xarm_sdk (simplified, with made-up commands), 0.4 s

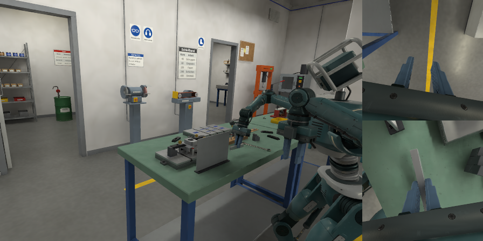R 446 -198 60, 17 19 -97, 71 -71 -1, 11. L 322 358 225, 0 1 -100, -64 77 0, 33. Base. Camera 587 1086 502, 16 -96 -23, -98 -18 3
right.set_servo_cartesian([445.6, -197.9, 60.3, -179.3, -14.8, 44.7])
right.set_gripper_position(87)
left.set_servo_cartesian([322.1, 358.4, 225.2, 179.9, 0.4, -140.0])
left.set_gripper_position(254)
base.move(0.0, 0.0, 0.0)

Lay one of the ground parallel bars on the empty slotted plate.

right.set_servo_cartesian([429.3, -234.0, 173.8, -178.6, -14.9, 40.3])
right.set_gripper_position(0)
left.set_servo_cartesian([321.7, 358.3, 225.4, 179.9, 0.4, -140.0])
base.move(-0.1, -0.1, 0.0)
